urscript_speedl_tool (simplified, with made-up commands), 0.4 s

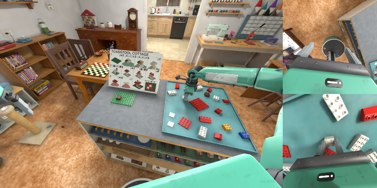R 322 533 535, -1 100 1, 33 0 94, 31. L -449 296 187, 0 100 -1, 81 0 58, 110. Base. Camera 561, 0 68 73, 100 0 0

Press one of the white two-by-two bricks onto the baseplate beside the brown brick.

right: speedl(in_tool([0.033, -0.011, -0.095, 0.00, 0.00, 0.00]), a=5)
right: rq_move(206)
left: speedl(in_tool([0.000, 0.000, 0.000, 0.00, 0.00, 0.00]), a=5)
left: rq_move(0)
set_base([0.000, 0.000, 0.000])
